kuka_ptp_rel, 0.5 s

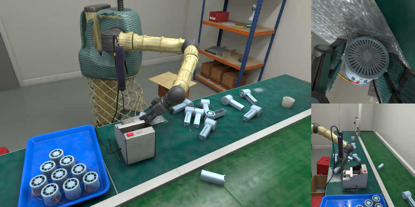R joints 89 -14 -78 106 -130 82 95, 439 -592 42, -69 5 -73, -2 -100 -5, 58. Torso joints 527. Camera 721 -1447 672, -22 82 -52, 96 28 2

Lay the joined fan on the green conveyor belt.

PTP_REL {A1 3.96, A2 -0.31, A3 1.13, A4 5.84, A5 8.49, A6 -5.64, A7 -4.65}
